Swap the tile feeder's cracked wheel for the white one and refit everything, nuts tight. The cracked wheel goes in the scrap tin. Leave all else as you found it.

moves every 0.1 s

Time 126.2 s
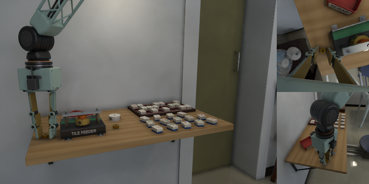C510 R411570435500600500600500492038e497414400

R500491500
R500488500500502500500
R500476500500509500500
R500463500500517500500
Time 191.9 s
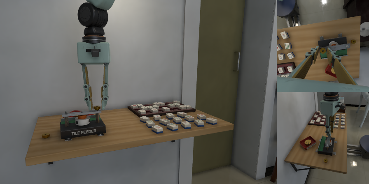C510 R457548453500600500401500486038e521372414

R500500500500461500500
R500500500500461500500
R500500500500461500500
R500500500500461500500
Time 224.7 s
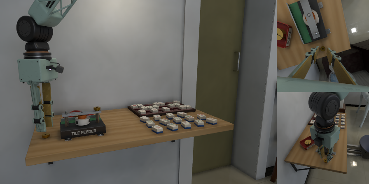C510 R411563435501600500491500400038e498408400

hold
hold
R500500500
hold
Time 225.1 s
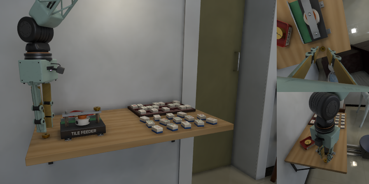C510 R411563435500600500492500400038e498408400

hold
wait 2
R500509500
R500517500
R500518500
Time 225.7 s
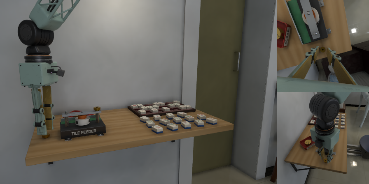C510 R411567435501600500492500400038e498411400

R499510500
R500504500
R500504500
hold
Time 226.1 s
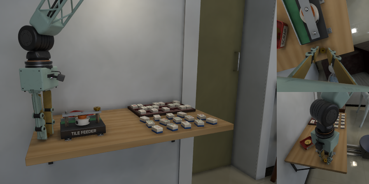C510 R411570435500600500492500400038e497414400

hold
R500500500500500500481
hold
hold
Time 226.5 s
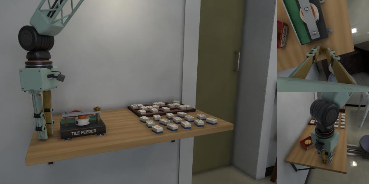C510 R411570436500600500492500400026e497414400

hold
hold
hold
R500500500500500500493
R500500500500500500504
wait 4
R500498500
R500496500
R500493500
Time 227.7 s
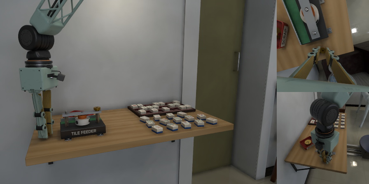C510 R411570436500600500492500400025e497413400

R500491500500498500500
R500486500500488500500
R500480500500477500500
R500475500500469500500
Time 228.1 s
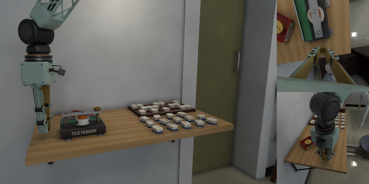C510 R411564436499600500510500400025e498408400

R500474500500465499500
R500473500500463499500
R500472500500463499500
R501473500500463499500
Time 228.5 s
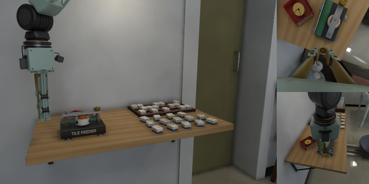C510 R411552436499600501561501421025e501400399

R501474501500464499500
R504478502499464499500
R507480503499463499500
R512485505500463500500
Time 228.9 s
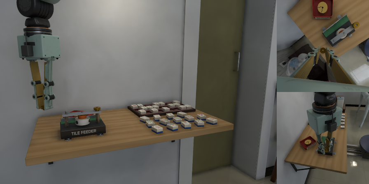C510 R412542436500600500594500465025e503392399

R515489506500464500500
R520493508500464499500
R522496509499464499500
R523500510499463499500
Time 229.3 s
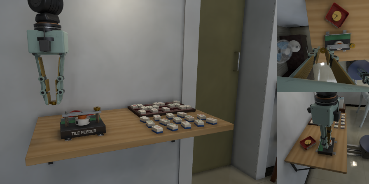C510 R421539439499600500598501519025e508384401

R522502509500463499500
R517508507500465499500
R512511505500467499500
R506513503500474499500
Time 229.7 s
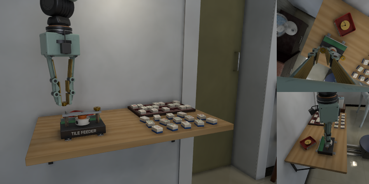C510 R428542442500600499574501567025e511382404

R503511500500483500500
R501505500501491500500
hold
hold
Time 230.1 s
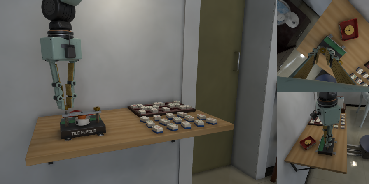C510 R429544443500600500562500579025e510383404

hold
R500501500
R500502500
R500503500
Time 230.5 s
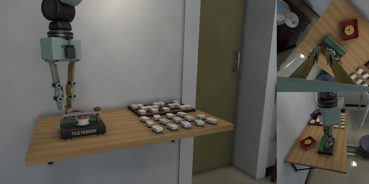C510 R429545443500600500562500578025e510383404

R500504500
R500505500
R500506499
R500506499
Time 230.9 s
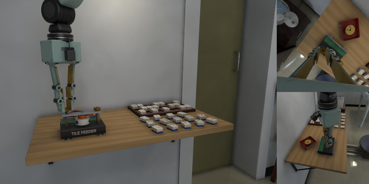C510 R429547442500600500562500578025e509385404

R500504500
hold
hold
R500502500500517500500
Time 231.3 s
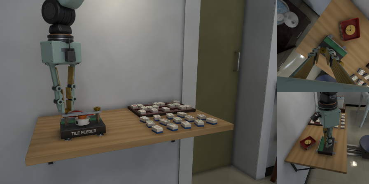C510 R429548442500600500565500576025e509385404

R500502500500534500500
R500502500500540500500
R500502500500541500500
R500502500500541500500
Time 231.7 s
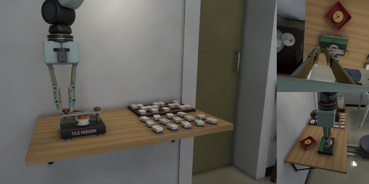C510 R429548442500600500596500527025e509385404

R500502500500541500500
R500502500500541501500
R500502500500541501500
R500502500500541500500
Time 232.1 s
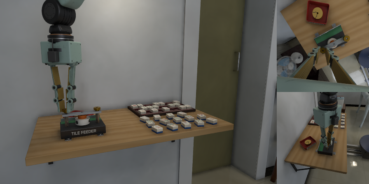C510 R429548442500600500594500466025e509385404

R500501500500542500500
R500501500500541500500
R500501500500541500500
R500501500500541500500
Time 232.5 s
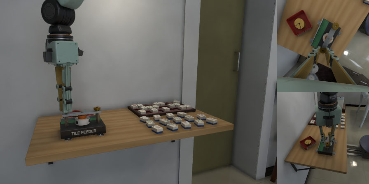C510 R429548442500600501556500417025e509385404

R500501500500541500500
R500501500500540500500
R500502500500540500500
R500502500500540500500
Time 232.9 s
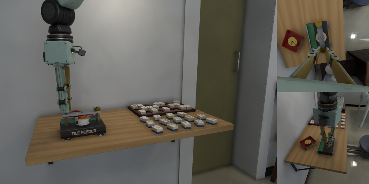C510 R429548442500600500498500400025e509386404

R500502500500540501500
R500502500500540501500
R500502500500541500500
R500502500500541500500
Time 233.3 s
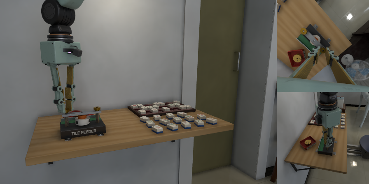C510 R429548443500600500440500420025e509385404

R500501500500540500500
R500501500500540500500
R500501500499540500500
R500501500500540500500
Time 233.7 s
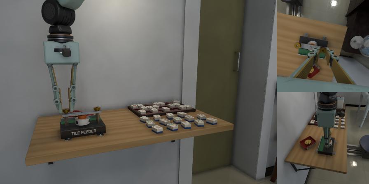C510 R429548443500600500405500468025e509386405

R500501500500540500500
R500501500500541500500
R500501500500541500500
R500501500500540501500
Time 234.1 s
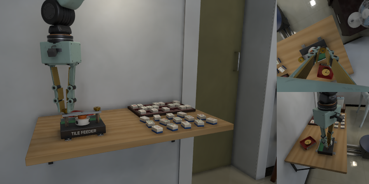C510 R429548443500600500404500529025e509386404

R500501500500540501500
R500501500500541500500
R500501500500540500500
R500501500500540500500
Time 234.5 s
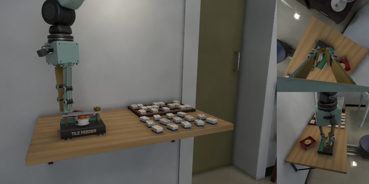C510 R429548443500600500439500579025e509386405

R500501500500540500500
R500501500500541500500
R500501500500540500500
R500501500500540500500
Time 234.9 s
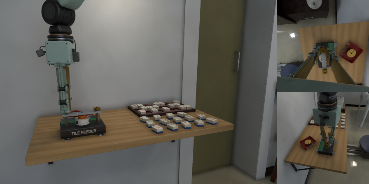C510 R429548442500600500496500600025e509386405

R500501500500535501500
R500501500500520500500
hold
R500501500500501500500
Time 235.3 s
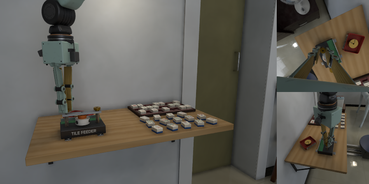C510 R429548442500600500521500598025e509386405

hold
hold
R500501500500499500513
hold
hold
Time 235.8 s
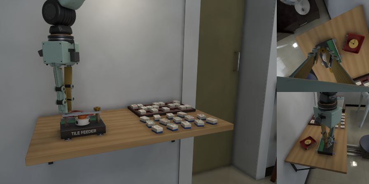C510 R429548442500600500521500598030e509385405

R500501500
R500500500500495500500
R500500500500480500500
R500500500500466500500
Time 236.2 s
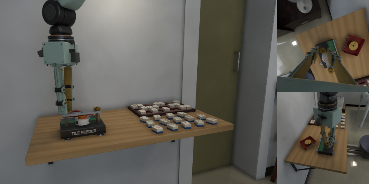C510 R429548442500600500508500600038e509386405

R500499500500461500500
R500499500500460500500
R500500500500460500500
R500500500500461500500
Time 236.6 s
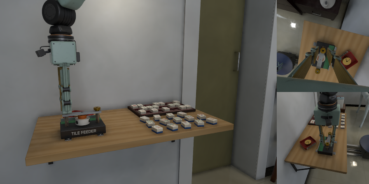C510 R429548442500600500450500587038e509386405

R500500500500461500500
R500500500500460500500
R500500500500460500500
R500500500500461500500
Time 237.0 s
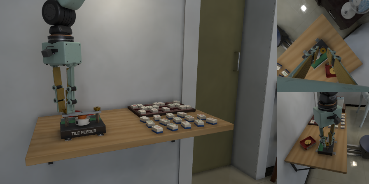C510 R429548442500600500410500543038e509386405

R500500500500461500500
R500500500500460500500
R500500500500460500500
R500500500500461500500
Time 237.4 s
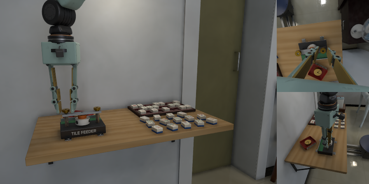C510 R429548442500600500401500484038e509385405

R499500500500461500500
R500500500500460500500
R500500500500460500500
R500500500500461500500
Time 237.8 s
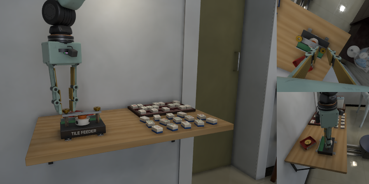C510 R429548443500600500428500431038e509386405

R500500500500461500500
R500500500500460500500
R500500500500460500500
R500500500500461500500
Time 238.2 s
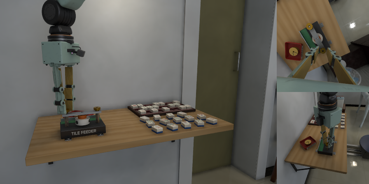C510 R429548443500600500480500402038e509386405

R500499500500461500500
R500500500500461500500
R500500500500460500500
R500500500500460500500
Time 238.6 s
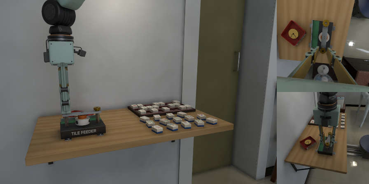C510 R429548443500600500539500408038e509386405

R500500500500461500500
R500500500500461500500
R500500500500460500500
R500500500500460500500
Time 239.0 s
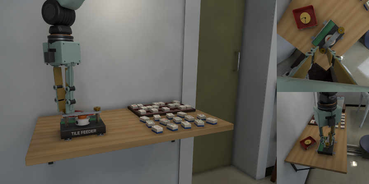C510 R429548443500600500580500440038e509386405

R500500500500461500500
R500500500500461501500
R500500500500461501500
R500500500500460500500
